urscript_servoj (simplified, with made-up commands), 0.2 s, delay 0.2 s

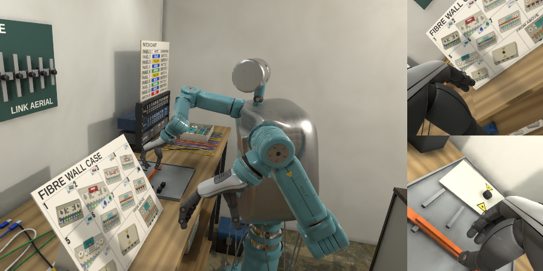R joints 111 18 -105 111 57 -85 107, 516 -36 62, 0 0 -100, 99 -15 0, 24, tips 15 27 125, 21 66 126, 4 66 125. L joints -25 55 92 120 90 -107 -5, 271 541 199, 0 0 -100, -100 0 0, 96, tips 15 12 123, 21 -106 124, 4 -106 125. Torso joints 211. Base. Camera 305 1091 574, 0 -95 -30, -100 -3 8
right: servoj([1.9353, 0.3107, -1.8292, 1.9381, 0.9954, -1.4774, 1.8636])
right: rq_move(191)
right: set_thumb([0.015, 0.027, 0.125])
right: set_index([0.021, 0.066, 0.126])
right: set_middle([0.004, 0.066, 0.125])
left: servoj([-0.4306, 0.9656, 1.6003, 2.0940, 1.5621, -1.8728, -0.0858])
left: rq_move(0)
left: set_thumb([0.015, 0.012, 0.123])
left: set_index([0.021, -0.106, 0.124])
left: set_middle([0.004, -0.106, 0.125])
set_torso([0.211])
set_base([0.000, 0.000, 0.0000])

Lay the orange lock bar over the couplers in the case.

right: servoj([1.8764, 0.3018, -1.8652, 1.9257, 0.9247, -1.4575, 1.8915])
right: rq_move(190)
set_base([0.000, 0.000, -0.0003])
